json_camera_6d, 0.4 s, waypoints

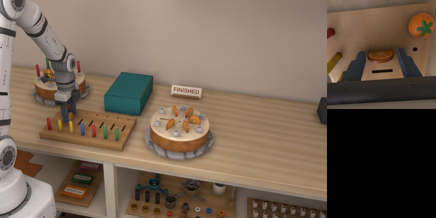R -366 25 1296, -4 86 51, 20 -49 85, 55. Base. Camera 752, 4 -86 -52
{"arm": {"position": [-0.366, 0.025, 1.296], "rotation": [-0.979, -0.136, 0.152, 0.200, -0.493, 0.847], "gripper": 0.055}, "base": [0.000, 0.000, 0.000]}

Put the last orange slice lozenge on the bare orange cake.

{"arm": {"position": [-0.367, 0.029, 1.298], "rotation": [-0.978, -0.137, 0.159, 0.207, -0.492, 0.846], "gripper": 0.041}, "base": [0.000, 0.000, 0.000]}
